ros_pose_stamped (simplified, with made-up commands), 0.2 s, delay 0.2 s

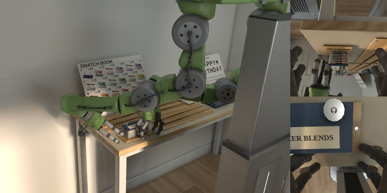R 364 128 17, 10 0 -99, 4 -100 0, 70, tips 18 -43 146, 18 43 145, -18 43 145, -18 -43 145. L 410 310 59, 2 -71 -70, 100 4 0, 126, tips 19 72 147, 18 -72 147, -18 -71 147, -18 71 147. Base. Camera -591 863 711, 74 -55 -39, -58 -82 4
right_pose: {position: {x: 0.3644, y: 0.1285, z: 0.0166}, orientation: {x: -0.998, y: -0.019, z: -0.052, w: 0.001}}
right_gripper: {position: 0.0700}
right_thumb: {thumb_x: 0.0181, thumb_y: -0.0430, thumb_z: 0.1456}
right_index: {index_x: 0.0184, index_y: 0.0430, index_z: 0.1450}
right_middle: {middle_x: -0.0184, middle_y: 0.0431, middle_z: 0.1454}
right_ring: {ring_x: -0.0184, ring_y: -0.0429, ring_z: 0.1452}
left_pose: {position: {x: 0.4097, y: 0.3104, z: 0.0591}, orientation: {x: 0.641, y: 0.664, z: -0.268, w: 0.276}}
left_gripper: {position: 0.1261}
left_thumb: {thumb_x: 0.0188, thumb_y: 0.0718, thumb_z: 0.1470}
left_index: {index_x: 0.0184, index_y: -0.0718, index_z: 0.1468}
left_middle: {middle_x: -0.0184, middle_y: -0.0711, middle_z: 0.1467}
left_ring: {ring_x: -0.0184, ring_y: 0.0713, ring_z: 0.1469}
base: {forward: 0.0000, left: 0.0000, turn_left: 0.000}

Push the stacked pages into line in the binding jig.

right_pose: {position: {x: 0.3678, y: 0.1286, z: 0.0171}, orientation: {x: -0.999, y: -0.015, z: -0.039, w: 0.002}}
right_gripper: {position: 0.0705}
right_thumb: {thumb_x: 0.0187, thumb_y: -0.0426, thumb_z: 0.1453}
right_index: {index_x: 0.0184, index_y: 0.0434, index_z: 0.1450}
right_middle: {middle_x: -0.0184, middle_y: 0.0432, middle_z: 0.1448}
right_ring: {ring_x: -0.0184, ring_y: -0.0432, ring_z: 0.1452}
left_pose: {position: {x: 0.4099, y: 0.3103, z: 0.0591}, orientation: {x: 0.641, y: 0.664, z: -0.268, w: 0.276}}
left_index: {index_x: 0.0184, index_y: -0.0717, index_z: 0.1469}
left_middle: {middle_x: -0.0184, middle_y: -0.0708, middle_z: 0.1468}
left_ring: {ring_x: -0.0184, ring_y: 0.0712, ring_z: 0.1470}
